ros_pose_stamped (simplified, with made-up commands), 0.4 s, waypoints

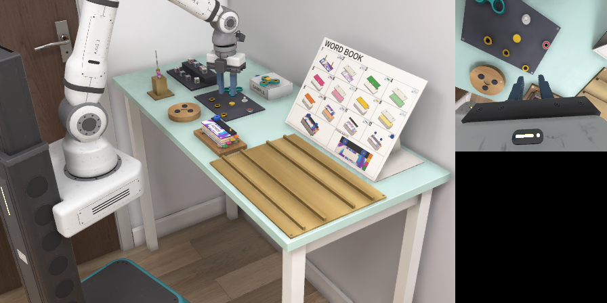R 487 -142 92, 0 0 -100, 28 -96 0, 30. Base. Camera -637 -1232 810, 61 60 -51, 68 -73 -4
pose: {position: {x: 0.4868, y: -0.1418, z: 0.0920}, orientation: {x: 0.990, y: 0.141, z: -0.002, w: 0.002}}
gripper: {position: 0.0301}
base: {forward: 0.0000, left: 0.0000, turn_left: 0.000}

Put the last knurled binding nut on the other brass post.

pose: {position: {x: 0.5675, y: -0.1061, z: 0.0905}, orientation: {x: 0.840, y: 0.542, z: 0.000, w: -0.001}}
base: {forward: 0.0000, left: 0.0000, turn_left: 0.001}
